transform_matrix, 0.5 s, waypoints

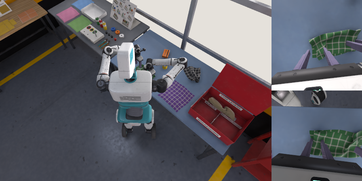R 358 -141 14, 1 0 -100, 76 65 1, 35. L 494 -16 55, 0 0 -100, -75 -66 0, 60. Base. Camera -618 -163 1489, 48 10 -87, 5 -100 -8
right matrix: -0.648 0.762 0.007 0.358 0.762 0.648 0.002 -0.141 -0.003 0.007 -1.000 0.014; gripper: 0.035
left matrix: 0.656 -0.755 0.002 0.494 -0.755 -0.656 0.000 -0.016 0.002 -0.002 -1.000 0.055; gripper: 0.060
base: 0.000 0.000 0.000

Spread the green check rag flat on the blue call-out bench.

right matrix: -0.649 0.761 0.005 0.362 0.761 0.649 -0.003 -0.139 -0.005 0.001 -1.000 0.010; gripper: 0.023
left matrix: 0.656 -0.755 0.001 0.495 -0.755 -0.656 0.000 -0.016 0.001 0.000 -1.000 0.054
